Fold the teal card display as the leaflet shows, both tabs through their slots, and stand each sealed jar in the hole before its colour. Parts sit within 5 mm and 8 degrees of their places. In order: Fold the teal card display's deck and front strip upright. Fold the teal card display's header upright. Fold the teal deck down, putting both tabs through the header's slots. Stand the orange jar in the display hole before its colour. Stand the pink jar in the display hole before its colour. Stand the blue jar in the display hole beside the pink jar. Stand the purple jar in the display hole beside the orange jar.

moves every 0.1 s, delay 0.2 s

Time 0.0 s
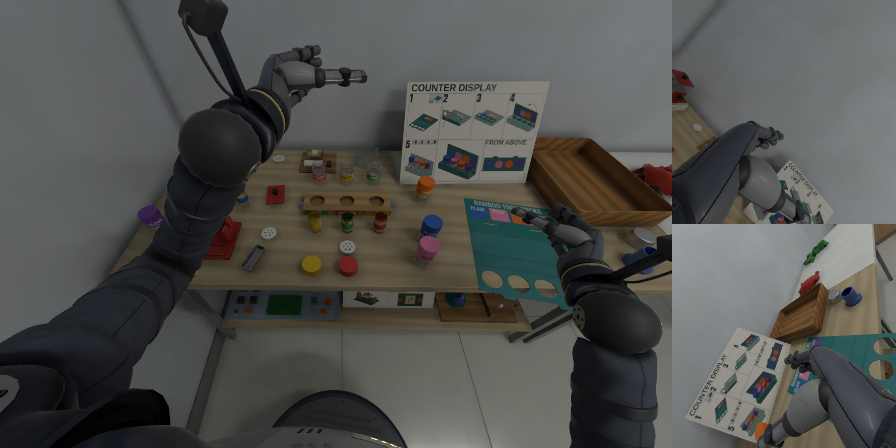C550 R595583329470511595593524527096t515488623i521606624m504606625r487607622l472604602e583625216 L498528350585499553553498415096t515512623i521394624m504394625r487393622l472396602e425593309

hold
R500498500 L500498500
R500492500e500492500 L500492500e500492500
R500484500e500483499 L500484500e500484500
R500477499e501478501 L500477499e501478501
R500474499e502479504 L500474499e502476503
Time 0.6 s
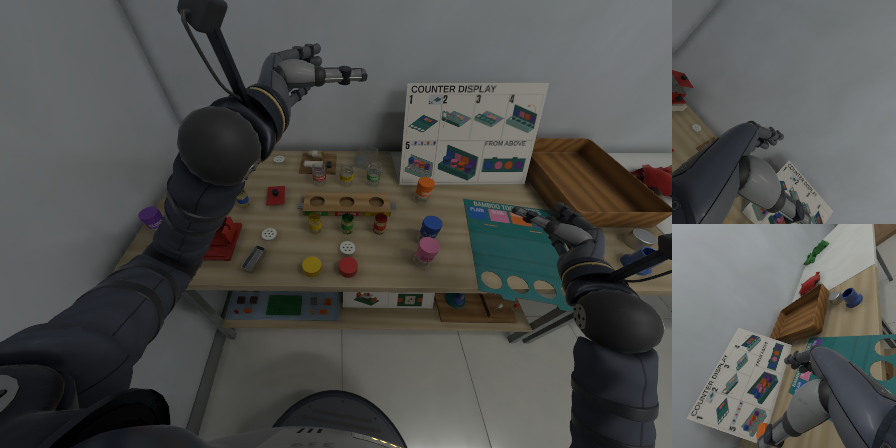C550 R595582329470510595593524527096t515488623i521606624m504606625r487607622l472604602e583626216 L498527350585499553553498415096t515512623i521394624m504394625r487393622l472396602e425594309

R500475500e502479504 L500475500e502476503
R500479501e500480501 L500479501e500479500
R500480500e499480500 L500480500e500480499
R499480500e500479499 L499480499e500480499
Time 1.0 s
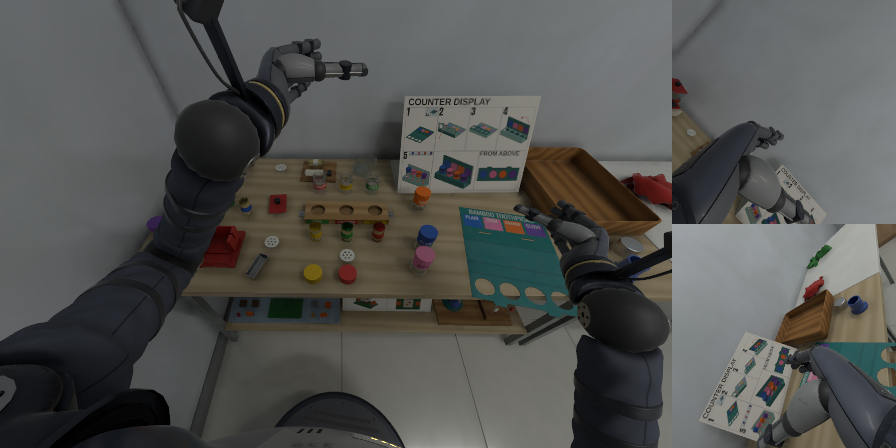C550 R595581329470511595593524527096t515488623i521606624m504606625r487607622l472604602e584626217 L498526350585499553553498415096t515512623i521394624m504394625r487393622l472396602e426593310

R499480500e500479499 L499480499e499480499
R500480500e499479499 L500480500e499480499
R501483500e497479496 L500483500e498482497
R500490500e497485495 L500490500e497489496
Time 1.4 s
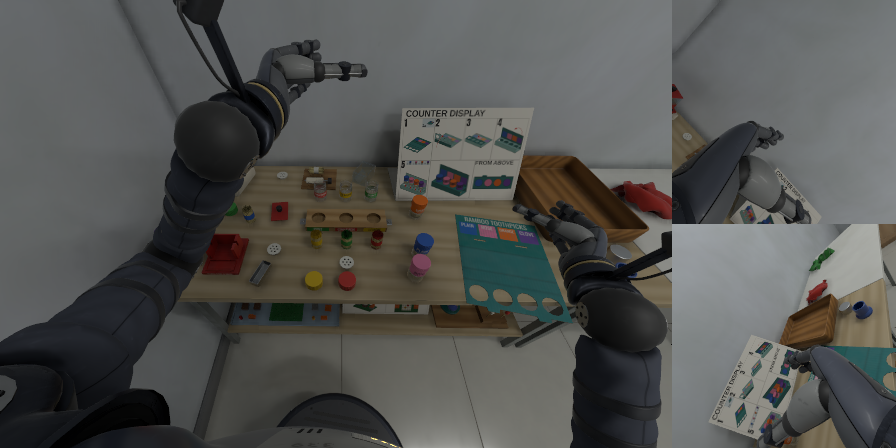C550 R595581329470511595593524527096t515488623i521606624m504606625r487607622l472604602e584626217 L498526350585499553553498415096t515512623i521394624m504394625r487393622l472396602e426593310

L500497500
hold
hold
hold
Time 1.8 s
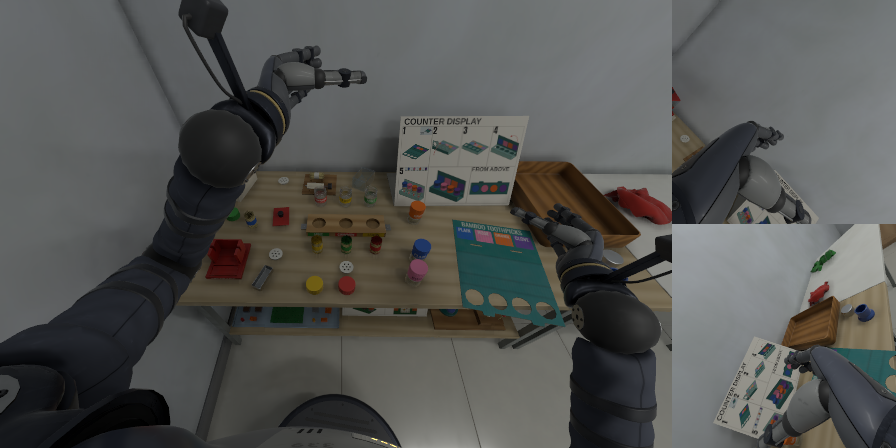C550 R595583329470511595593524527096t515488623i521606624m504606625r487607622l472604602e583625216 L498528350585499553553498415096t515512623i521394624m504394625r487393622l472396602e425593309

hold
R500499499 B501500497
B504500488
B508500475
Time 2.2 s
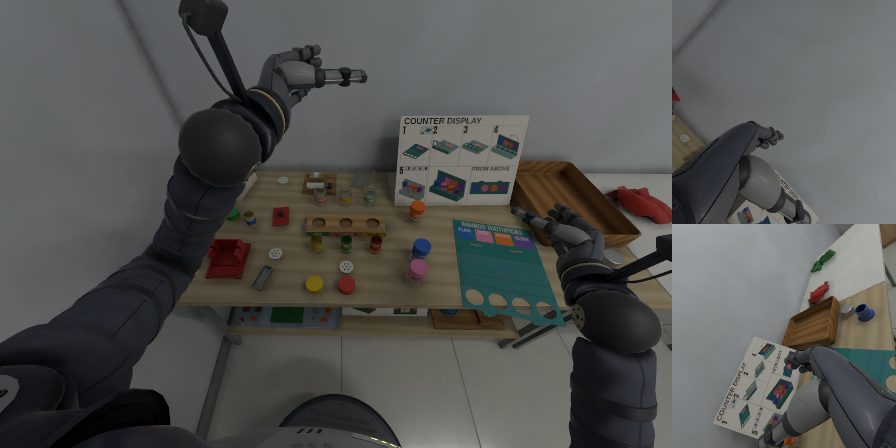C550 R595583329470511595593524527096t515488623i521606624m504606625r487607622l472604602e583625216 L498528350585499553553498415096t515512623i521394624m504394625r487393622l472396602e425593309

R502501501 B512500462
L503501502 B515499451
R502501500 B518499441
R501500499 B521499433
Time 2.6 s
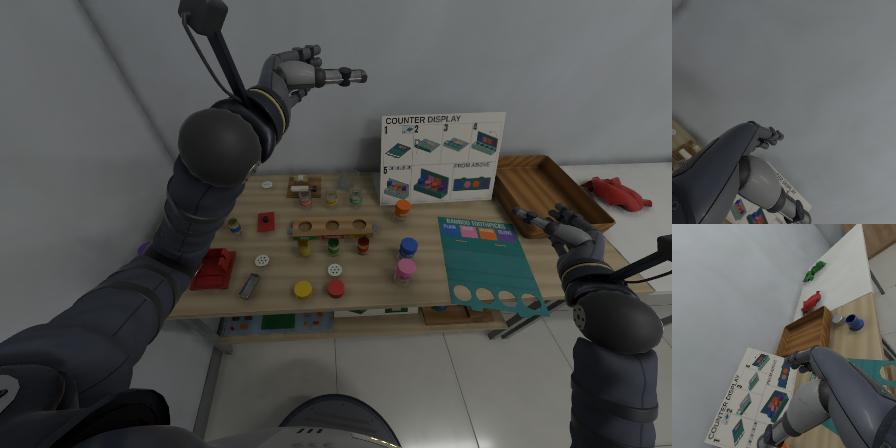C550 R596582329470510595593524527096t515488623i521606624m504606625r487607622l472604602e583625217 L498528350585499553553498415096t515512623i521394624m504394625r487393622l472396602e424593307

B523498428
L501500500 B524498424
B524498425
R501500499 B524498427
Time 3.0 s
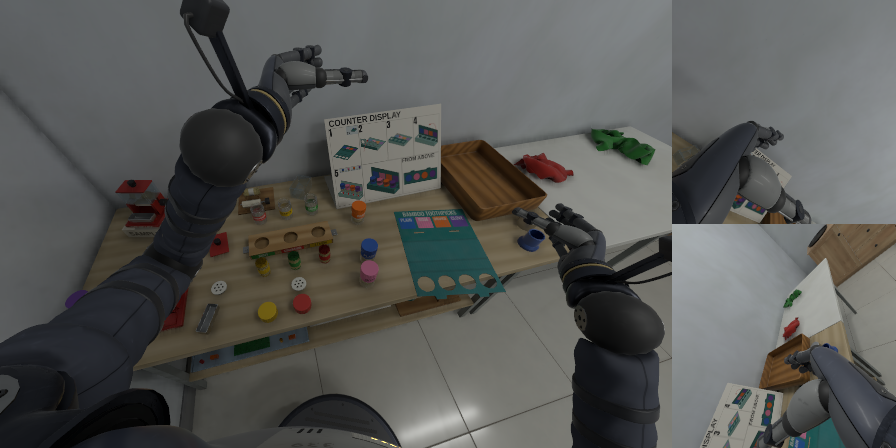C550 R596582328470511595593524527096t515488623i521606624m504606625r487607622l472604602e583625217 L498528350585499553553498415096t515512623i521394624m504394625r487393622l472396602e423593305

B523498429
B521499435
B518499444
R499499500 B515499453
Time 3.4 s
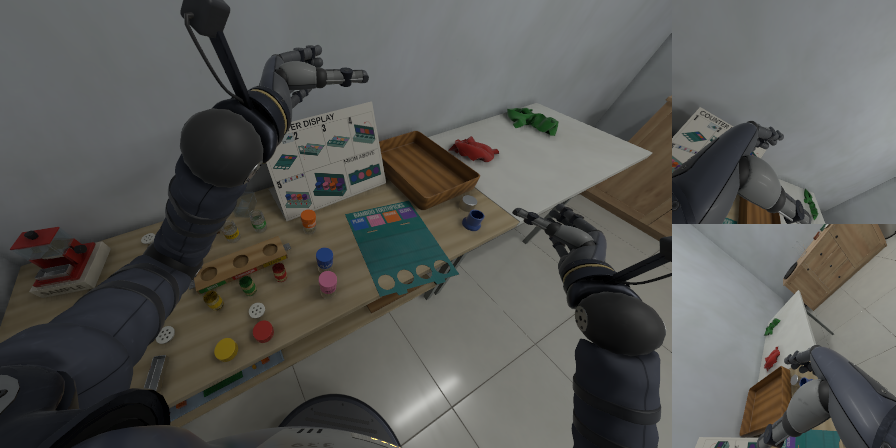C550 R596583328470511595593524527096t515488623i521606624m504606625r487607622l472604602e583625216 L499528350585499553553498415096t515512623i521394624m504394625r487393622l472396602e423593306

B511499463
B507499476
R498500499 L498499499 B503500489
R498499500 L497499499
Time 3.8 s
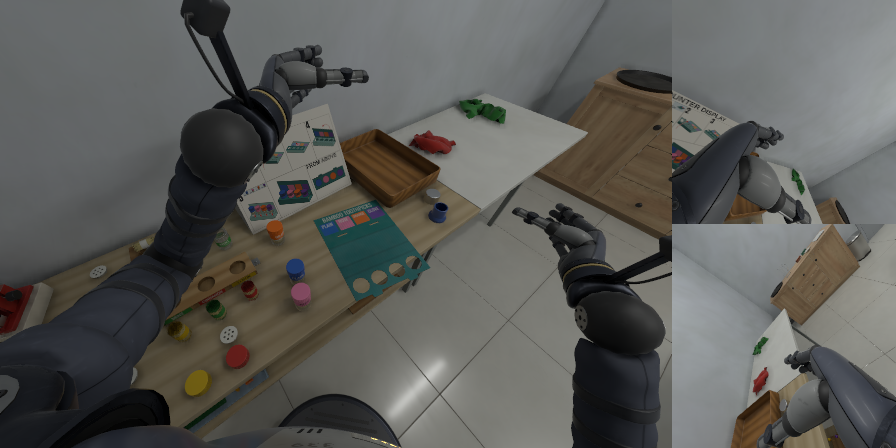C550 R595583328470511595593524527096t515488623i521606624m504606625r487607622l472604602e583625216 L499528350585499553553498415096t515512623i521394624m504394625r487393622l472396602e424593307

R498499500
hold
hold
hold
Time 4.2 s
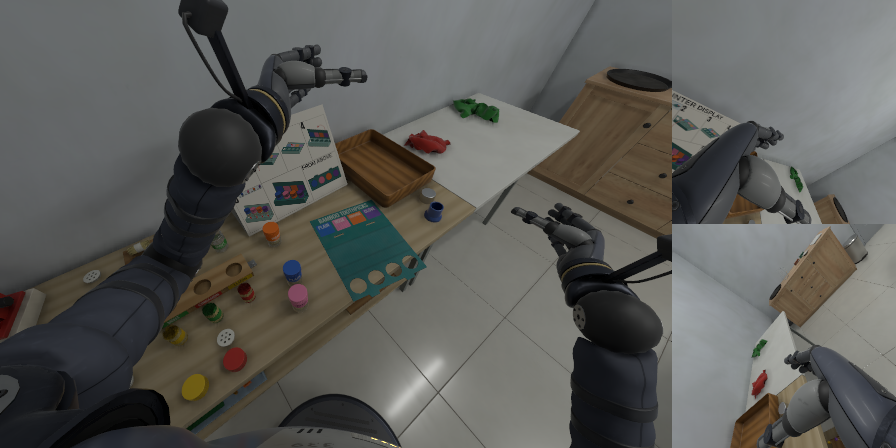C550 R595582329470511595593524527096t515488623i521606624m504606625r487607622l472604602e583625216 L498528350585499553553498415096t515512623i521394624m504394625r487393622l472396602e426593309

hold
hold
hold
Ri499500500m500496500
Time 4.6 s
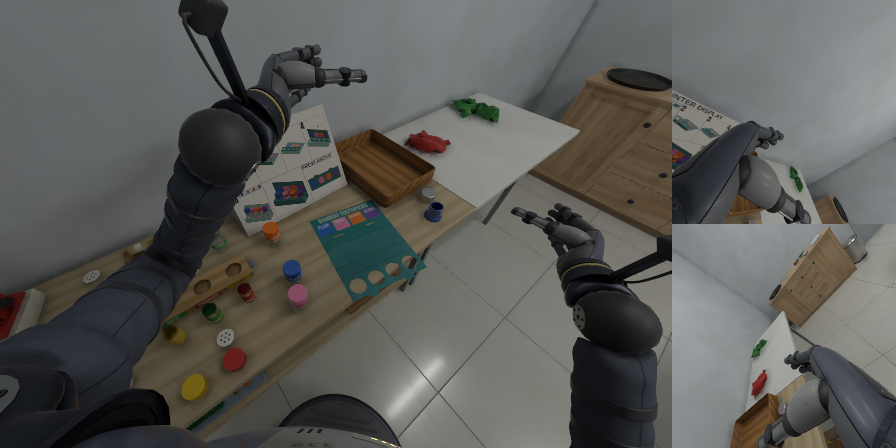C550 R595583329470511595593524527096t515488623i521606624m504606625r487607622l472604602e583625216 L498528350585499553553498415096t515512623i521394624m504394625r487393622l472396602e425593309

Ri497500500m500476497r500484501l500495502
Ri496500500m501450480r500456492l502471507
Ri495500500m502446456r502439465l506443491
Rm502467457r503454448l507443463
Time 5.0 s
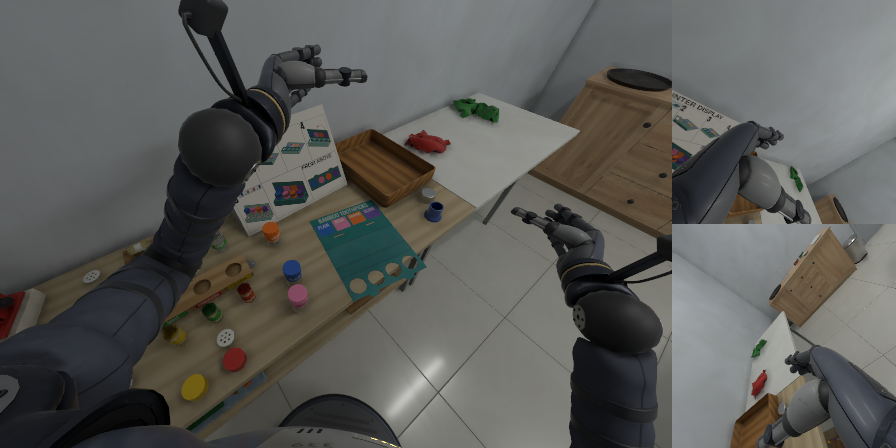C550 R595583329470511595593524527095t515488623i519606624m504589624r487596623l472600604e583625216 L498528350585499553553498415096t515512623i521394624m504394625r487393622l472396602e425593309

Rm501489475l504469455
Rm500497493l501493468
Rm500499495l500500490
Rr500500495l501500495
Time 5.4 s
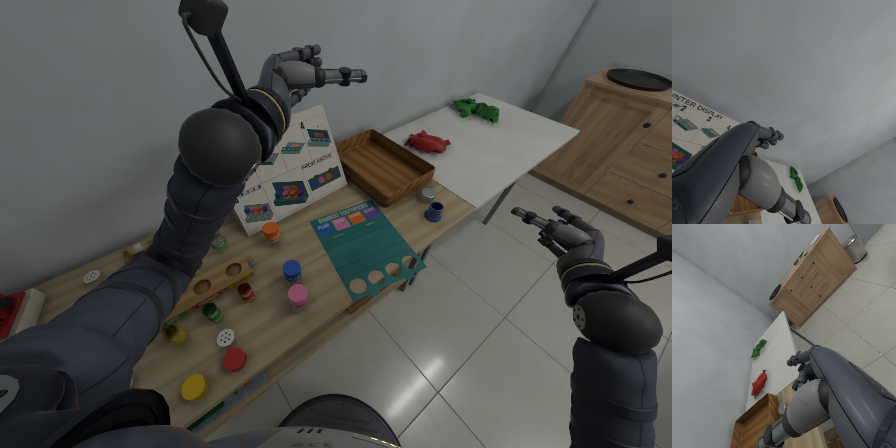C550 R595583329470511595593524527072t515488623i515605624m506544579r490540572l478538567e583625216 L498528350585499553553498415096t515512623i521394624m504394625r487393622l472396602e425593309

hold
Rr500500498l500500498 Li499500500m500507500r500502500
Rr500500499 Li497500500m500533494r500520501l501508504
Li495500500m501555473r501551487l503537506
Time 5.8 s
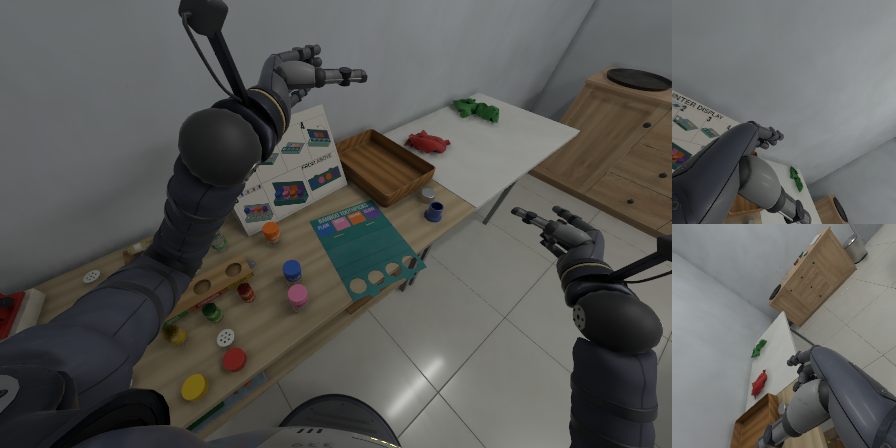C550 R595583329470511595593524527072t515488623i515605624m506544574r490540566l479539560e583625216 L498528350585499553553498415096t515512623i521394624m504394625r487393622l472396602e425593309

Li495500500m502550457r502562457l507561486
Lm502526461r502541448l506552460
Ll504525456
Lm500502493l501504474
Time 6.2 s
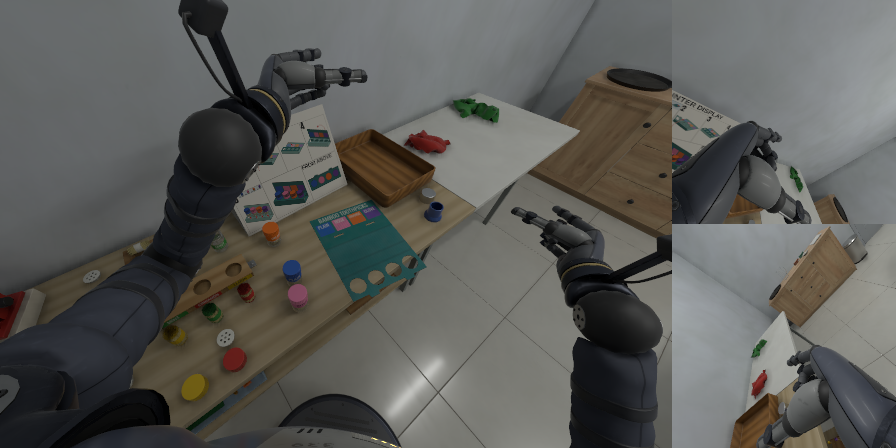C550 R595583329470511595593524527072t515488623i515605624m506544574r490540566l479539560e583625216 L498528350585499553553498415073t515512623i516395624m505453590r489456593l477449599e425593309

Lm500501495
Lr500500498
Lr500500498l500500498
Lr500500498
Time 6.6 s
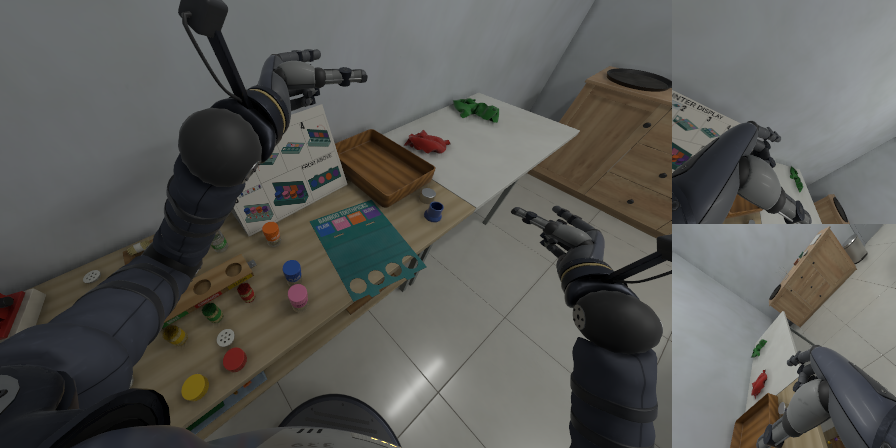C550 R595583329470511595593524527072t515488623i515605624m506544574r490540566l479539560e583625216 L498528350585499553553498415072t515512623i515395624m506457576r490460569l479462563e425593309

Ll500500498
hold
Ll500500499
Rt500503501i500497501 L500503499500501501500t500495502i500510502
L502515498502505507500t500488501i500517498
Ri500498501 L504527497503509512500i500516496
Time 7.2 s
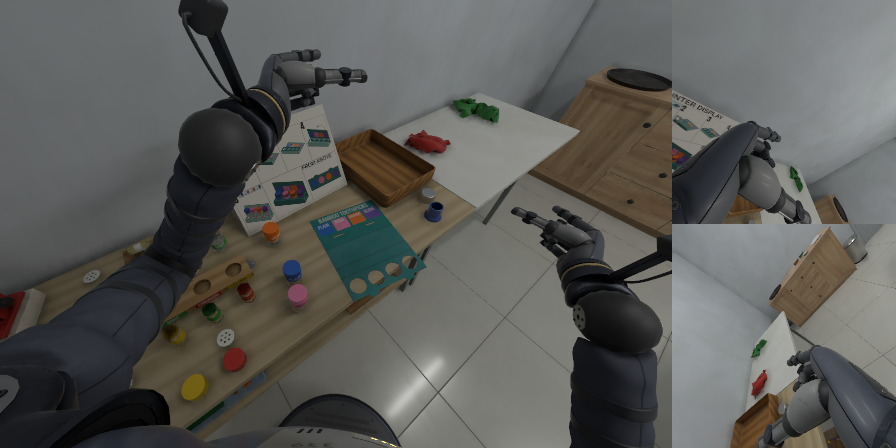C550 R595583329470511595593524527072t515488623i515605624m506544574r490540566l479539560e583625216 L498528350585499553553498415071t515512623i515395624m506457574r490460567l478461560e425593309

L505532496504511514500t500489499i500513488e466506481
R498503501500499498500t500505501i500492501 L505533496504512515500t500490494i501512485
R495514504501496492500t500512501i500488501 L506533496504512515500t500488487i501510488
R492525507501493487500t500512500i500488500 L507532496504511515500t500489484i501510494
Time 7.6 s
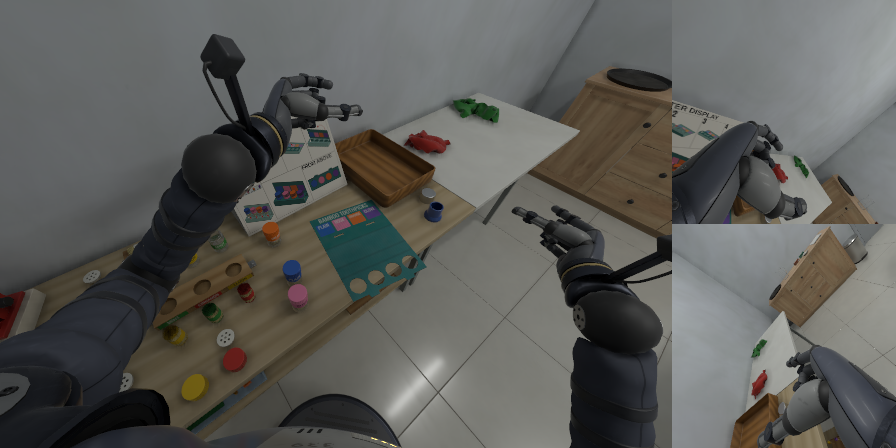C550 R595583329470511595593524527068t515491624i515603625m506544574r490540566l479539560e583625216 L501540348590512542541510409045t515497624i515418616m506457574r490460567l478461560e416596303

R490529508502492484500t500510499i500490499 L507532496504511515500t501489488i501509499
R489529508502491483500t500509500i500489500 L506532497503511515500t501489494i500505500
R488530509501491483500t500512500i500488500 L506533497503511515500t501490498i500504500e478489493
R489530509501491484500t500512500i500488500 L506532496504511514500t500497499i500502500e481487495
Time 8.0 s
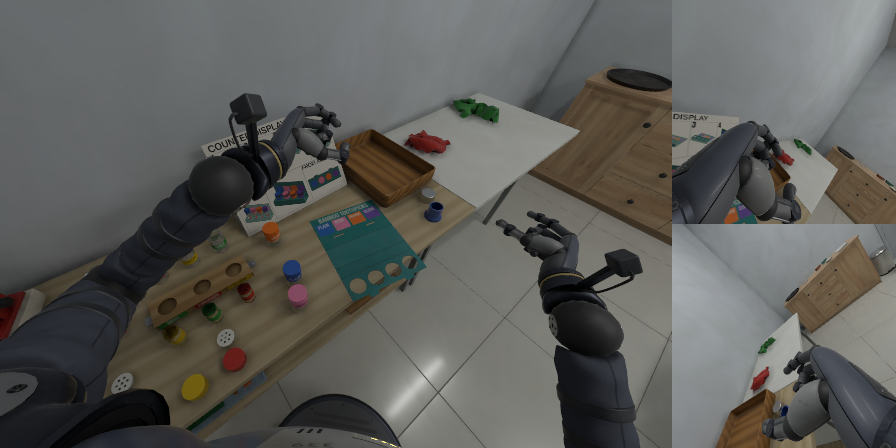C550 R591593332463515592593504537045t515505624i515586625m506544574r490540566l479538560e583624209 L503555346591531528521523405024t516482607i517431608m506457574r490460567l478461560e403596296

R489529508502491484500t500510500i500489500 L507532496504511514500
R488527507502492484500t500509500i500495500 L507532496504511515500t500499500i500501500
R486524505501492483500t499500500i500499500l500501500 L507531496504511515500t501497500
R485521502501491483500t500507498i501490498m500500499r500501499l500501499 L507532496503511515500t500499500
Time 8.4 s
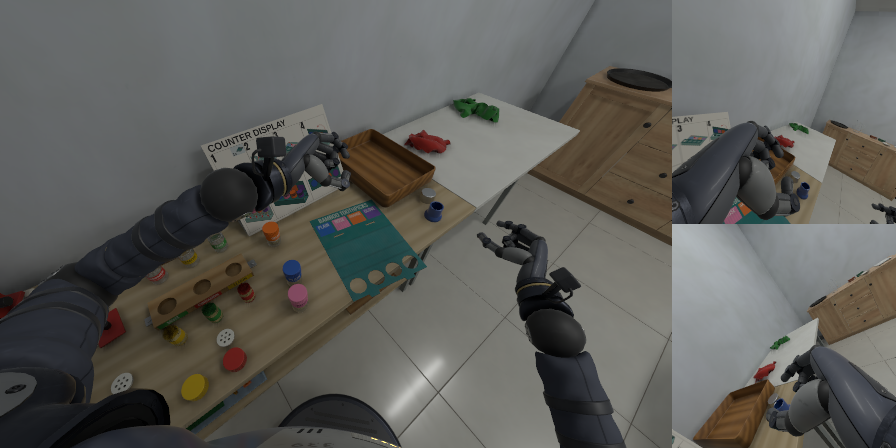C550 R586606335456524587585481549025t515518625i515572625m506544574r490540566l479538560e586622205 L506569344586549515499531405017t516477606i517433608m506457574r490460567l478461560e396591294

R484517500502491484500t500503500i500498500m501500500r500501500l501500500 L507532496503511515500t500498499i500504499m500500499r500499498l501499498
R484513498502491484500t501509499i501493499m500500499l501500500 L508532496504511515500t500499500i500501500m500499500r500499499l501500499
R485508496501491484500t502518496i502485496m500500497r500500497l500500498 L508532496504511515500t500497499i500503499m500500499r500500499
R486506495501492484500t499499500i499502500m500500501r500500501l500500501 L508532495504512515500t501499500i500498500m500500501r500500501
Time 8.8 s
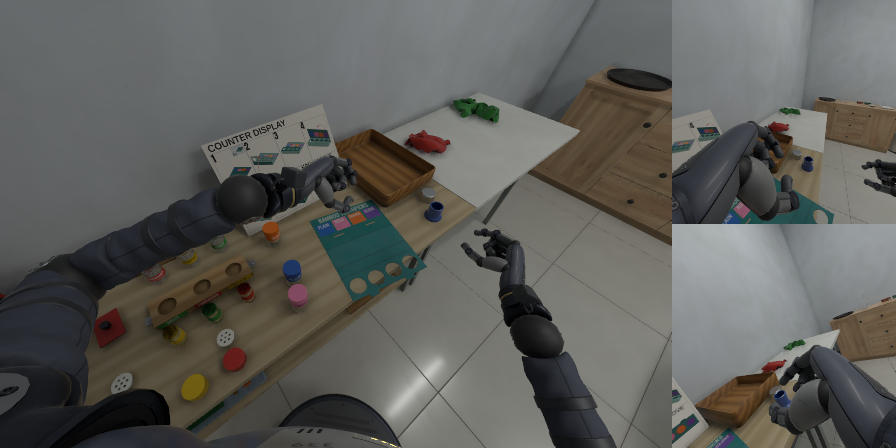C550 R579615336452533581571460558016t515524624i516567625m507544574r490540565l479539559e589620204 L509584342574567506477534409013t517474606i517435607m506457574r490460566l479461559e393587295

R485504494502492483500t499494501m500500502r500500501l500500501 L508532495504512515500e506490511
R484502493502491483500 L508532495503511515500t500500501
R482500492501491484500 L508532495503510515500
R482500492501491484500 L509531495504511514500
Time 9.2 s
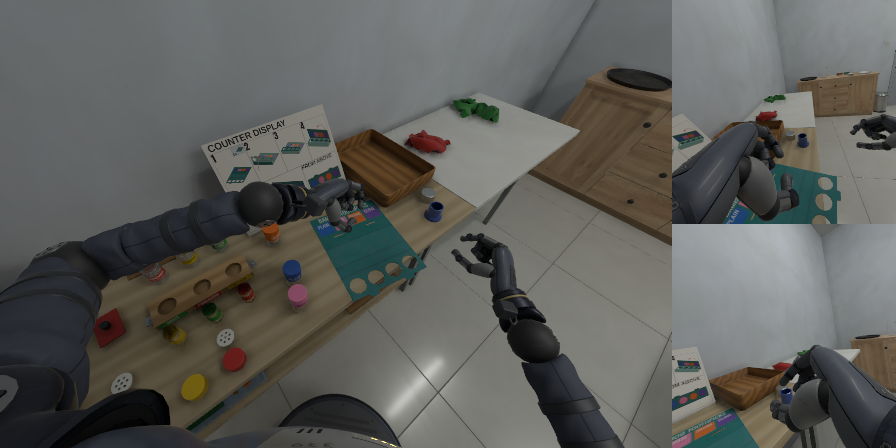C550 R572618333452544576551443565014t515527624i515567625m507544574r490540566l479539560e594617203 L512599339558582499454531417012t518472606i518433607m506457574r490460566l479461559e395584299

R482499491501491484500 L509529495504511514500
R482498490502491484500 L509528494504511515500
R481499490502491484500 L511529493504511515500
R481499490501491483500 L512529492504511515500
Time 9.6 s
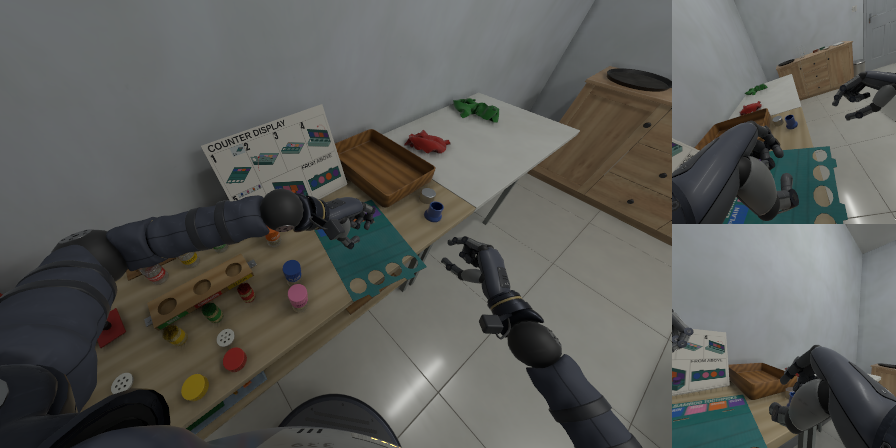C550 R565618330455554571526432569017t515525624i515569625m506544575r490540566l479539560e602612203 L515613337538592496435523428012t517472606i518433607m506457575r490460566l479461559e401583304

R482499491501491483500 L513528492504511515500e524498514
R483500491502491484500 L512526492504511515500e526496514
R483500492502491484500e523480515 L511526493504511515500e526497513
R484500494501491484500e524478520 L509527495503510513500
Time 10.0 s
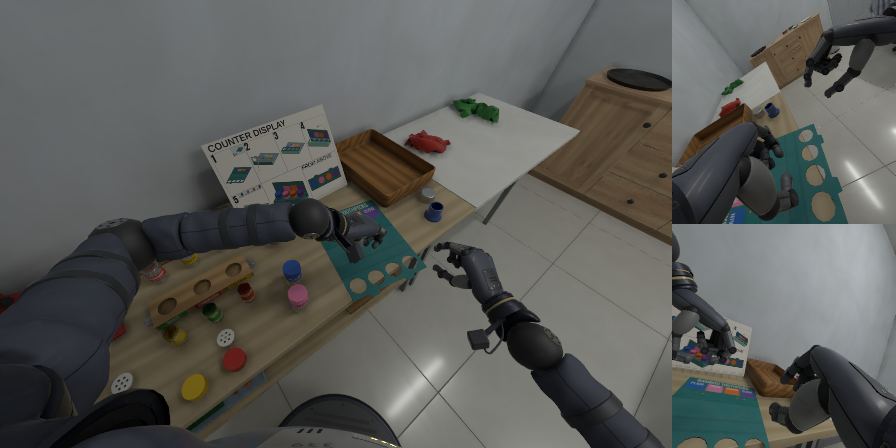C550 R557619325461564566499428569017t515525624i515569625m506544575r490540566l479539560e611605205 L519626334516599497420511441012t517472606i518433607m506457575r490460566l479461559e410582309

R484501495501492485500e520481521 L505533499502506508500
R483505498501493487500 L502539502
R482515507501496492500 L498542505
R483521515 L497538506
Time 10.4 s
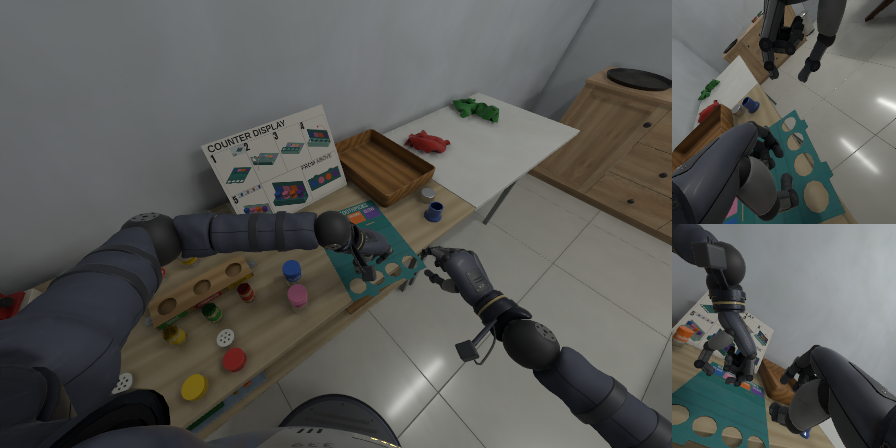C550 R550619323469571563474429566017t515525624i515569625m506544575r490540566l479539560e619597212 L522639332500600500413500451012t517472606i518433607m506457575r490460566l479461559e420583313

R488514511 L498523504
hold
R500500499
R501500499
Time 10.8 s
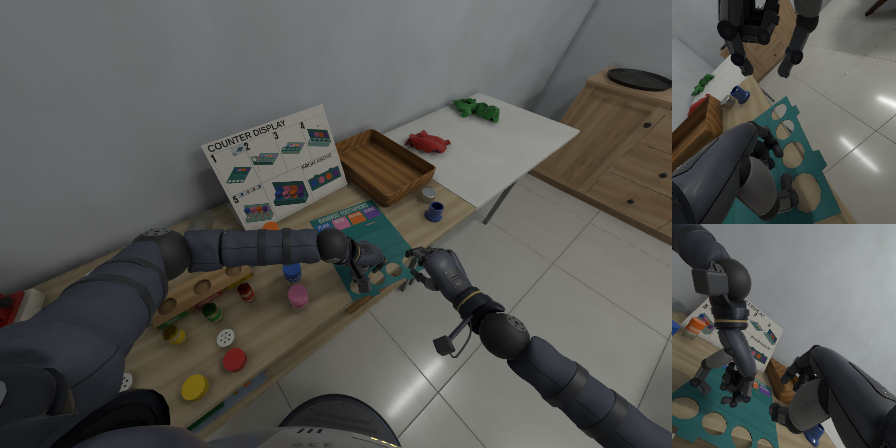C550 R544626327470572563469430565017t515525624i515569625m506544575r490540566l479539560e617602219 L521652334500600500413500451013t517472606i518433607m506457575r490460566l479461559e422589310

hold
hold
L499500501
hold
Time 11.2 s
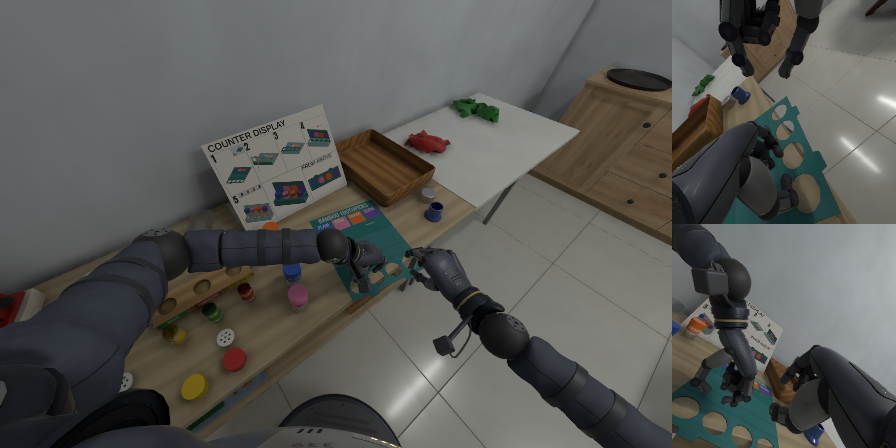C550 R544626327470572563469430565017t515525624i515569625m506544575r490540566l479539560e617602219 L521652334500600500413500451013t517472606i518433607m506457575r490460566l479461559e421590310

hold
hold
L500515500t500501500
L501528500t500497500i500503500
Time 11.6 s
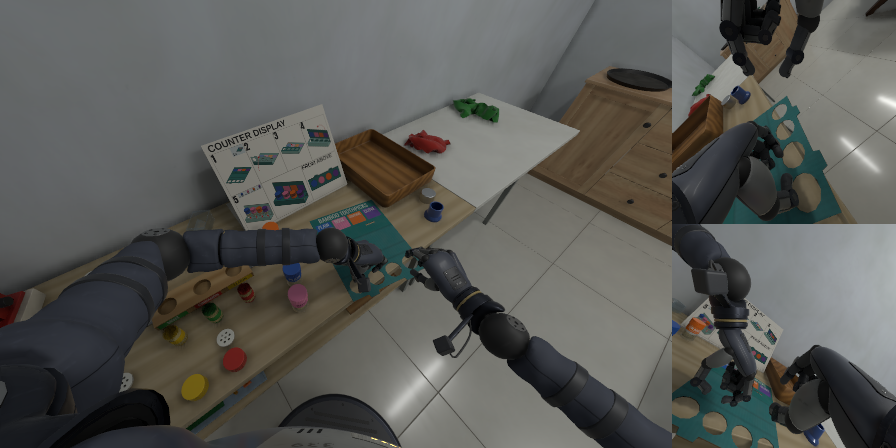C550 R544626327470572563469430565017t515525624i515569625m506544575r490540566l479539560e617602219 L521652334500600500413500451013t517472606i518433607m506457575r490460566l479461559e421590310

L501527499t500498499i500502499m500500499r500500499
L501517499t500498500i500503500m500500499r500500499
L500508499i500501500
Lt500497499i500503500m500500498r500500498l500499498
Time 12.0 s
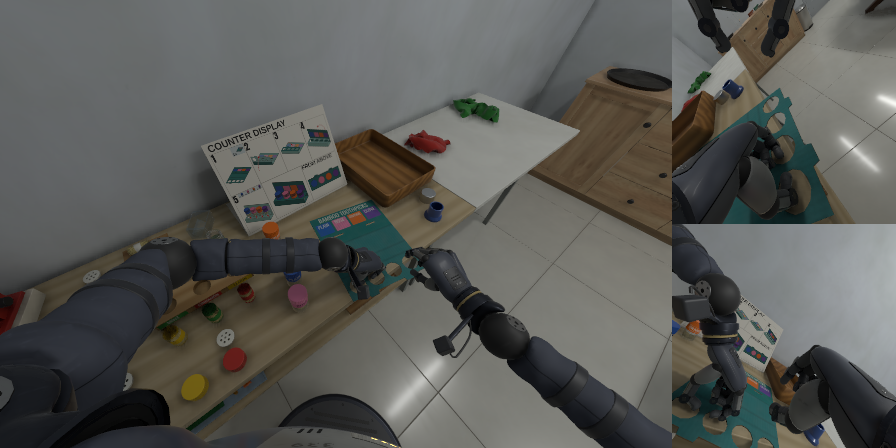C550 R544626327470572563469430565017t515525624i515569625m506544575r490540566l479539560e617602219 L521661334500600500413500451010t517471606i518435607m506457574r490460566l479461559e423593308

L499503500t501495498i501505498m500500497r500500497l501500497
Lt501495498m500500497r500500497l501500497
Li501504499m500500498
L499500499t500500501i500501501l500499500
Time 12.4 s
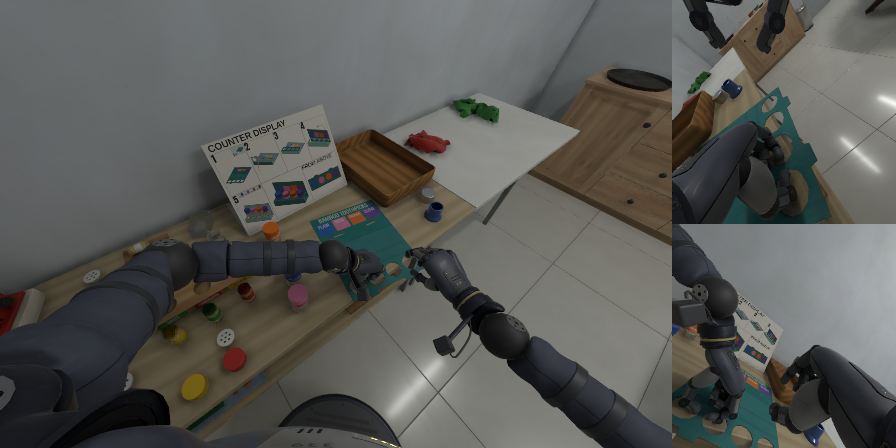C550 R544626327470572563469430565017t515525624i515569625m506544575r490540566l479539560e617602219 L521662334500600500413501451004t518467605i518439605m506457571r490460563l479461557e423594308

Lt500502502i499497503m500500504r500500504l500500503
Lt500501501i500499502r500500503
Lt500498499i500502500m500499501r500499500l500500501
Lt500495498i500505499m500500497r500500497l500500497
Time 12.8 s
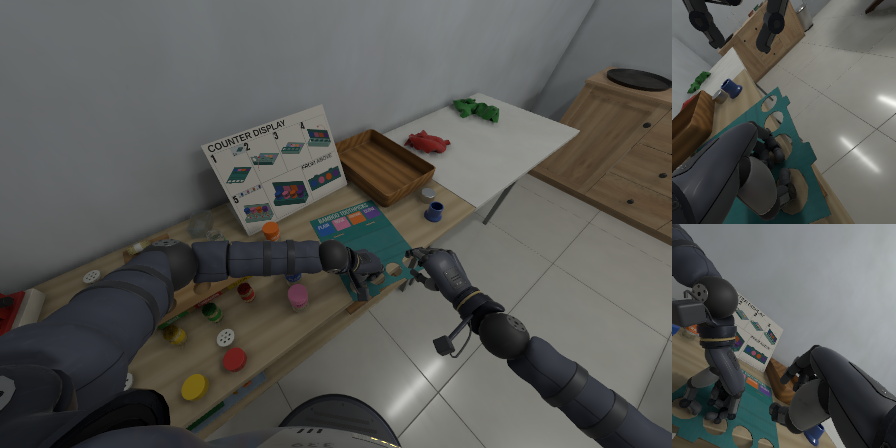C550 R544626327470572563469430565017t515525624i515569625m506544575r490540566l479539560e617602219 L521662334500600500413500451002t518466605i518440606m506457572r490460564l479461558e423594308

Lr500500497l501500497
Lm500500497r500500497l501499497
L499500500t501495499i501504499m500500497r500500497l501499498
L499497500498500500500m500500497l500500498
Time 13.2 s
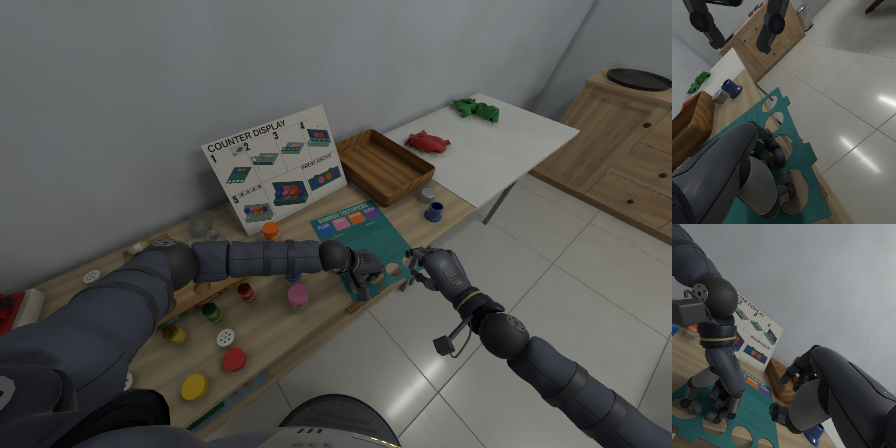C550 R544626327470572563469430565017t515525624i515569625m506544575r490540566l479539560e617602219 L521662334500600500413500451001t518465605i518441606m506457570r490460562l479461556e423594308

L499494501497500499500i501505498m500500497r500500497l500500498e499492505
L500490501497500499500t500495498m500500497l500500498
L500488501497500498500
L500485501496500497500t500494497m500499498r500499498l500499499
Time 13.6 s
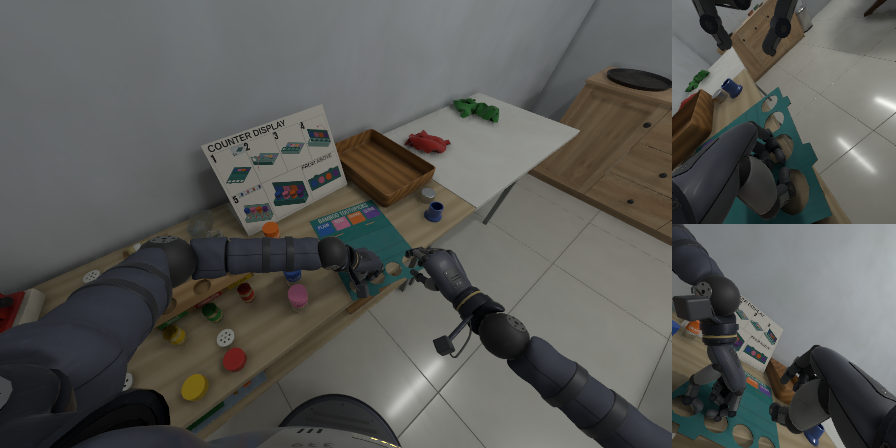C550 R544626327470572563469430565017t515525624i515569625m506544575r490540566l479539560e617602219 L521660334501600498413500451001t518464606i519441607m506457566r490460559l479460553e423593308

L499482502494500497500
L498477504491500496500
L498473506489500495500i501506497m500499498r499499499l500499499
L498471506488500494500
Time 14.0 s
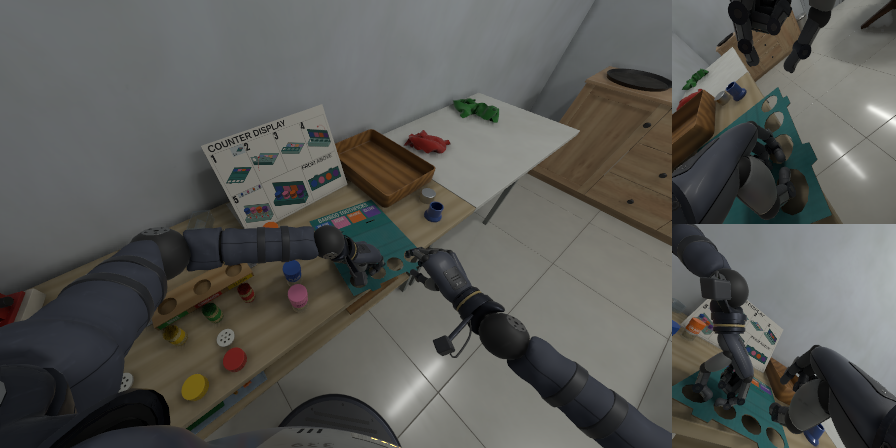C550 R544626327470572563469430565017t515525624i515569625m506544575r490540566l479539560e617602219 L521653335505599490413499451001t518464606i519441607m506456564r491459557l479459552e421589310

L497470505488500494500
L498471502489500495500r500498499
L500473499490500496500
L501484498494500497500
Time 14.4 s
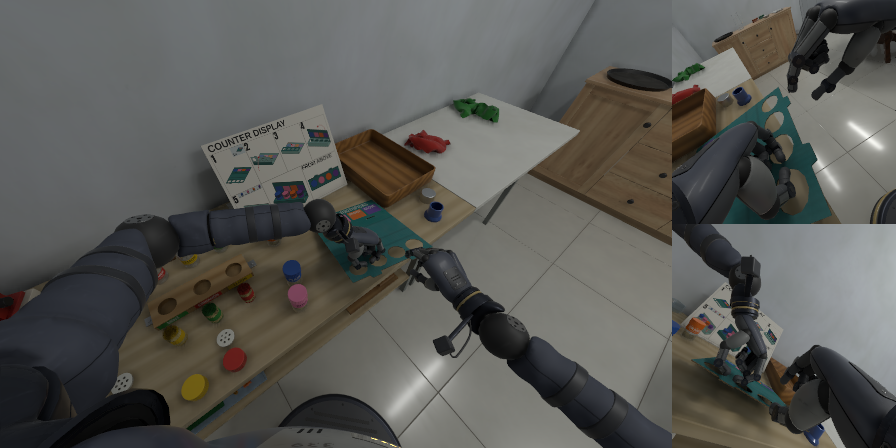C550 R544626327470572563469430565017t515525624i515569625m506544575r490540566l479539560e617602219 L520640336513595473413498451001t518464606i518441607m506455562r490458556l478458551e418583312

hold
L500500500
hold
R499501502t500504500i500498500
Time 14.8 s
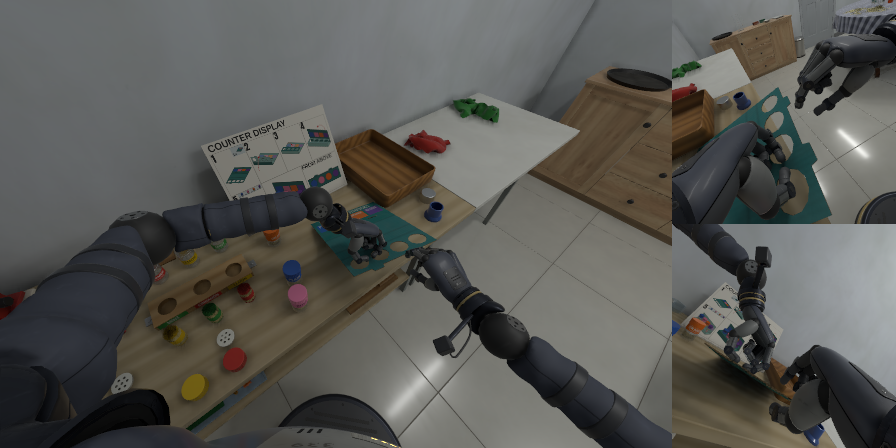C550 R544626327470572563469430565017t515525624i515569625m506544575r490540566l479539560e617602219 L521635335516593466413498451001t518464606i518441607m506455562r490457556l478458551e417581313

R495504512i500497500
R491507522500499500500t500504500
R489509524t500499500i500501500
R490509520t501507498i501493498m500500499r500500499l500500499
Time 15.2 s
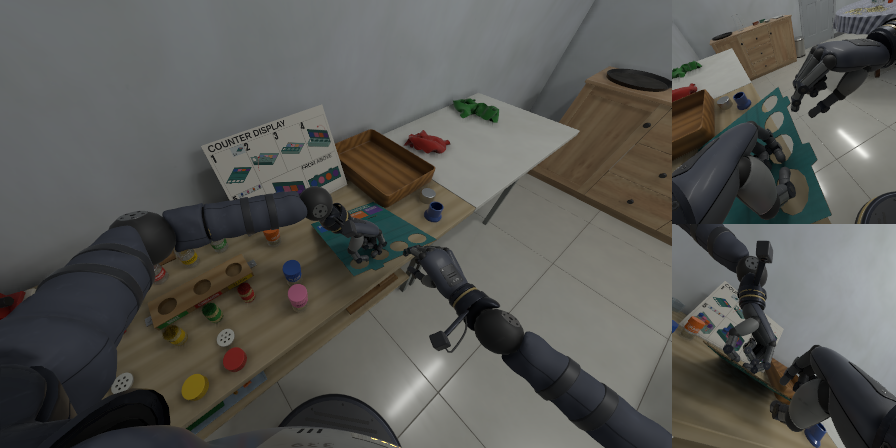C550 R543627330470572563469430565012t515528624i515567625m506544574r490540566l479539560e616603222 L521635336516593466413498451001t518464606i518441607m506455562r490457556l478458551e417581313

R494505511t500501500i500498500m499500500r499500500l500499500
Rt501506499i501495499m500500499r500500499l500500499
Rt501515496i502486496m500500497r500500497l500501498
Rt499499501i499501501m500500501r500500501l501500500
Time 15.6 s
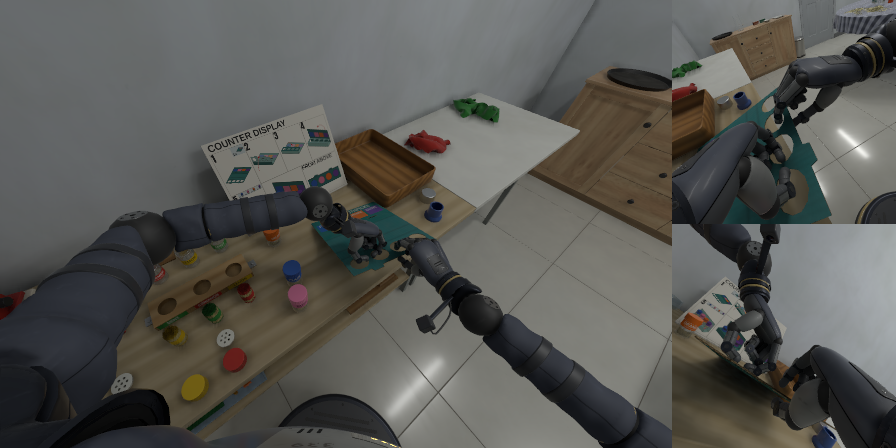C550 R540630337470572563469430565007t516531623i516563624m506544574r490540566l479539559e613607229 L521635336516593466413498451001t518464606i518441607m506455562r490457556l478458551e417581313

Rt499498502i499503502m500500501l500500501
Rt499498501i499503501r500500502
Rt501515495i502486495m500500498r500500498l500500498
R500500500t500502501i500499501m500500501r500499500l501500500
